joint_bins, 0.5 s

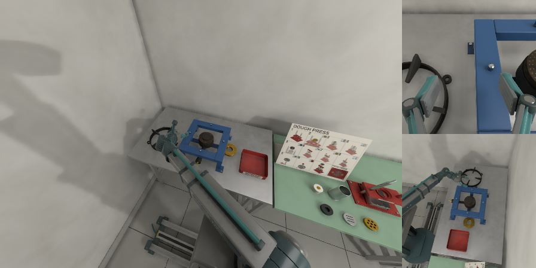R joints -59 84 48 93 -56 -61 -105, 549 516 159, 85 1 -53, 3 -100 3, 78. Torso joints 631. Base. Camera 28 195 837, 62 21 -76, 33 -95 0

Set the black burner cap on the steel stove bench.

173 140 101 100 200 152 37 207 128 128 128 128
